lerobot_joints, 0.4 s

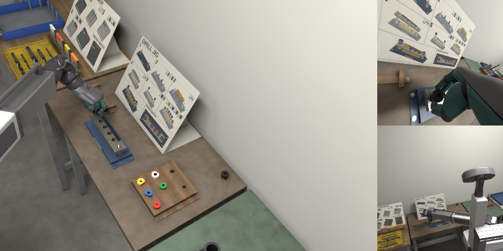R joints -55 81 216 -37 -83 95, 544 509 94, -1 -1 -100, 82 -58 -1, 28, tips 15 25 122, 24 69 123, 6 68 123, -8 29 65, -17 31 57. Torso joints 704. Base. Camera 361 -523 1093, 36 59 -72, 89 -44 9
{"j1.pos": -54.5, "j2.pos": 81.1, "j3.pos": 215.5, "j4.pos": -36.8, "j5.pos": -83.3, "j6.pos": 94.8, "grip.pos": 30, "thumb_x.pos": 15.4, "thumb_y.pos": 25.2, "thumb_z.pos": 122.0, "index_x.pos": 24.4, "index_y.pos": 68.6, "index_z.pos": 123.4, "middle_x.pos": 5.7, "middle_y.pos": 68.2, "middle_z.pos": 122.6, "ring_x.pos": -7.6, "ring_y.pos": 28.7, "ring_z.pos": 64.6, "little_x.pos": -17.0, "little_y.pos": 31.1, "little_z.pos": 56.6, "t1.pos": 704.0, "forward.pos": 0.0, "left.pos": 0.0, "turn_left.pos": 0.0}

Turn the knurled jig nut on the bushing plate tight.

{"j1.pos": -49.2, "j2.pos": 79.9, "j3.pos": 135.9, "j4.pos": -23.6, "j5.pos": -50.1, "j6.pos": 41.8, "grip.pos": 36, "thumb_x.pos": 15.4, "thumb_y.pos": 23.2, "thumb_z.pos": 122.0, "index_x.pos": 23.4, "index_y.pos": 72.3, "index_z.pos": 123.4, "middle_x.pos": 5.7, "middle_y.pos": 70.8, "middle_z.pos": 122.5, "ring_x.pos": -8.6, "ring_y.pos": 30.6, "ring_z.pos": 73.8, "little_x.pos": -17.0, "little_y.pos": 31.1, "little_z.pos": 65.6, "t1.pos": 704.0, "forward.pos": 0.0, "left.pos": 0.0, "turn_left.pos": 0.0}
